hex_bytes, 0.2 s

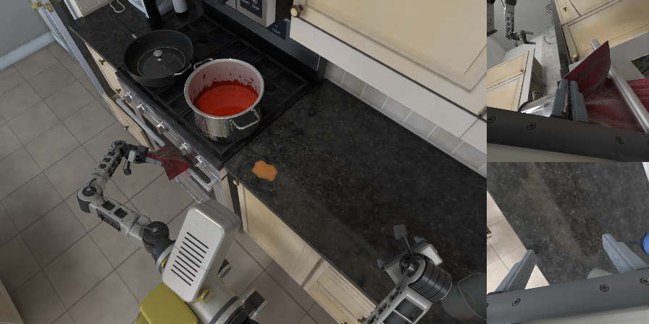R 366 841 205, 18 87 46, 82 -39 42, 99. L -402 1136 661, 92 -1 -39, 24 80 54, 2. Camera 1996, -4 86 50, 100 5 0

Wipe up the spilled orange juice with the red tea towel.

84885C73380080080019A76F740803800800800FFF
